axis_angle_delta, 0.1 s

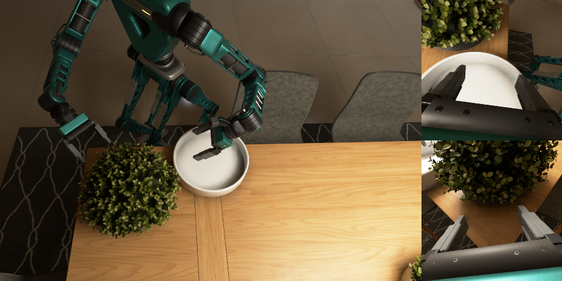R 487 180 828, 0 83 -56, 100 4 5, 94. L 247 429 864, 51 -53 -68, -72 -69 -1, 93. Camera 662 735 1711, -46 -28 -84, -64 76 9

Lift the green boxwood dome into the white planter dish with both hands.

right position: 0.0 0.0 0.0
left position: 3.8 3.1 0.3; rotation: -0.04 -0.19 -0.98 6.1; gripper: 9.4
